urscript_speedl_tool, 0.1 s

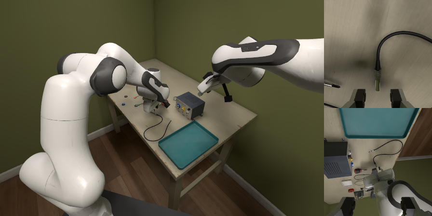R 205 410 615, -46 87 18, -69 -22 -68, 62. L -46 666 800, 0 100 0, -52 0 -86, 33. Camera 725, 0 64 77, 100 0 0

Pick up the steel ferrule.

speedl(in_tool([0.000, 0.000, 0.000, 0.00, 0.00, 0.00]), a=5) # right
rq_move(57) # right
speedl(in_tool([-0.002, 0.000, 0.111, 0.00, 0.00, 0.00]), a=5) # left
rq_move(150) # left
